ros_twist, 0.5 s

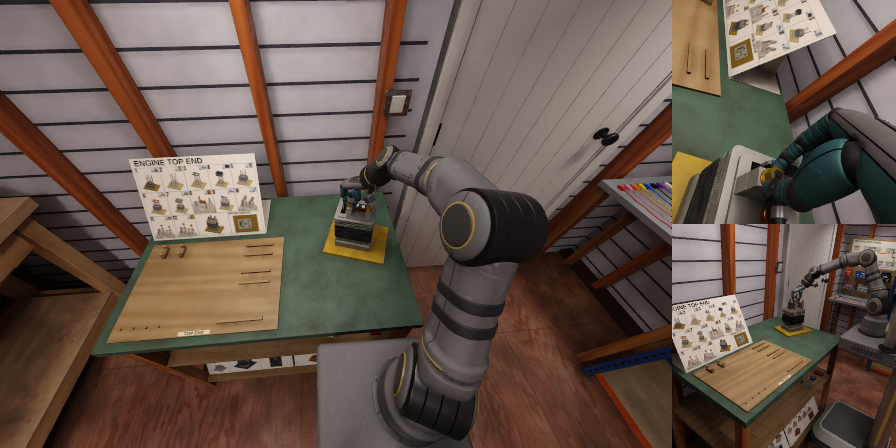R 542 78 223, 0 0 -100, 67 74 0, 1, tips 11 29 104, 13 49 105, 5 37 57. Base. Camera 17 154 745, 65 -4 -76, -6 -100 0

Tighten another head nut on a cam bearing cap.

twist: {linear: {x: -0.001, y: 0.000, z: 0.001}, angular: {x: 0.00, y: 0.00, z: -0.28}}
gripper: {position: 0.000}
thumb: {thumb_x: 0.003, thumb_y: 0.010, thumb_z: -0.005}
index: {index_x: 0.003, index_y: -0.012, index_z: -0.006}
middle: {middle_x: 0.000, middle_y: 0.000, middle_z: -0.003}
cmd_vel: {linear: {x: 0.000, y: 0.000}, angular: {z: 0.000}}
